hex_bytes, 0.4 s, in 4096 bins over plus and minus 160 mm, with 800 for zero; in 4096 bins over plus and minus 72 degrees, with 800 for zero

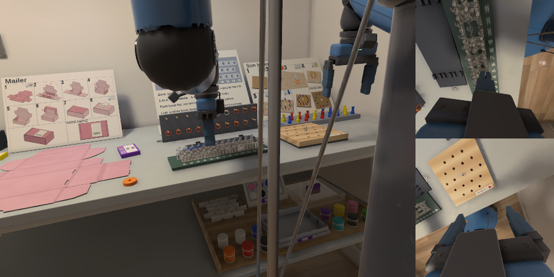R 374 87 649, 1 99 14, 100 0 -2, 94. L -9 194 628, 0 100 0, -4 0 -100, 1. Base. Camera 250, -2 28 96, 100 8 0

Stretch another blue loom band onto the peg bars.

8008008008008008000007E181B7F17EF8CA8B7F19800800800
